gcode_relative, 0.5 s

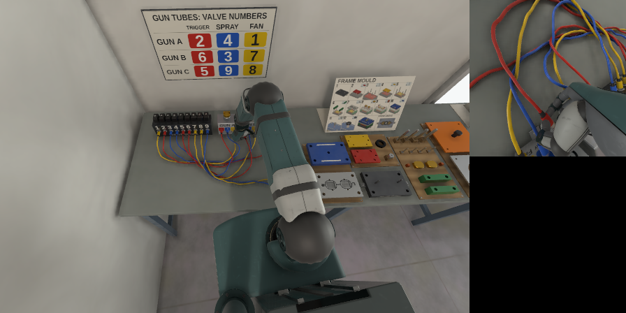R 660 -13 42, 37 -57 -73, -3 78 -63, 2, tips 17 34 106, 18 57 109, 6 45 62. Base. Head -10 59. Camera 7 161 948, 51 -9 -86, -17 -98 0

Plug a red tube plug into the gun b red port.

G91 G1 X10.6 Y-2.7 Z-0.9 A0.9 B3.0 C-5.0 S0.0
